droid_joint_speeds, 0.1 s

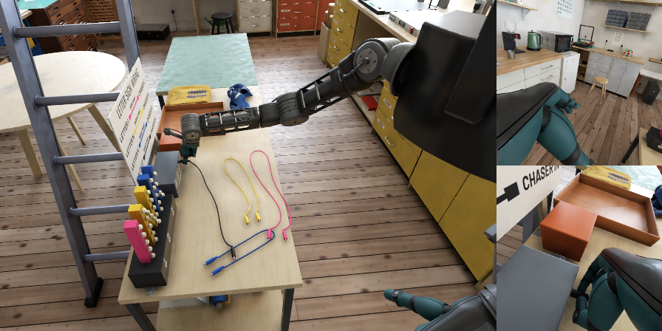R joints 11 43 13 63 14 -79 107, 442 -726 32, 37 7 -93, -54 -79 -27, 0, tips 14 36 106, 18 56 109, 6 45 63, -10 43 56. L joints 22 27 -11 130 39 -83 62, 518 135 363, 18 -66 -73, -98 -21 -5, 96, tips 15 12 123, 21 -106 124, 4 -106 125, -13 -107 122. Torso joints 402. Base. Camera 744 170 812, -42 -62 -66, -81 59 -3

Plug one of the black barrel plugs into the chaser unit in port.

[-0.15, -0.02, 0.06, 0.13, 0.01, -0.01, 0.04, 1.00, -0.021, -0.047, 0.035, -0.015, 0.045, 0.045, 0.000, 0.000, 0.000, 0.000, 0.000, 0.000, 0.00, 0.00, 0.00, 0.00, 0.00, 0.00, 0.00, 0.00, 0.000, 0.000, 0.000, 0.000, 0.000, 0.000, 0.000, 0.000, 0.000, 0.000, 0.000, 0.000, 0.000, 0.000, 0.000, 0.00]
